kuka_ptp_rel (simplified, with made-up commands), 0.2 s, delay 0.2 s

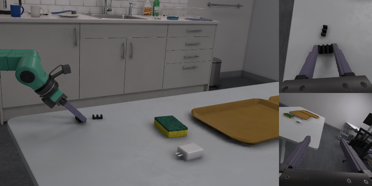R joints -36 14 66 115 -57 84 -92, 299 -352 255, 81 58 -7, 57 -76 31, 80. L joints -52 29 46 124 -148 50 27, 332 465 20, 57 40 -72, 57 -82 0, 39. Torso joints 687. Camera 571 -511 426, -5 95 -30, 100 7 6

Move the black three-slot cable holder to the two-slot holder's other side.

L: PTP_REL {A1 0.02, A2 0.06, A3 -0.04, A4 -0.05, A5 -0.02, A6 -0.01, A7 0.04}
L: GRIP(54.1)
